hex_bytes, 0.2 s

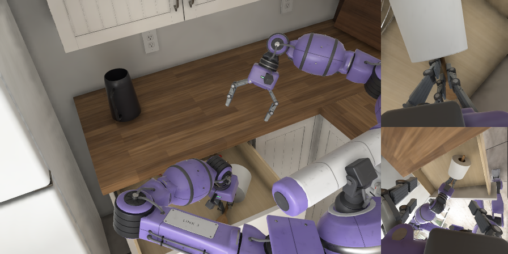R 119 777 977, -45 83 -33, 88 34 -34, 128. L 31 1074 822, 10 97 20, 92 -2 -38, 10. Camera 1119, -6 64 76, 100 10 0

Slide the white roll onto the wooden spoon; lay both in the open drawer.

7FE7FD8028008008000008008007FB800800800FFF
